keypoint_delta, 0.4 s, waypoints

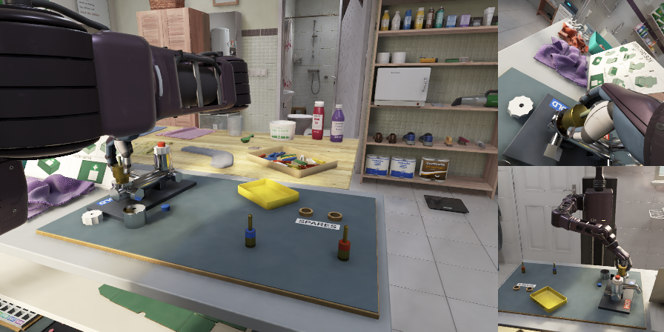R -326 236 743, 0 100 0, -81 0 59, 34, tips 13 16 104, 20 63 105, 5 63 105, -8 34 50, -17 33 45. Base. Camera 1155, 0 30 95, 100 1 0

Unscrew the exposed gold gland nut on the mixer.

R500495500488500509511499491t501520495i499488498m500490497r499501498l500501498 B500500500
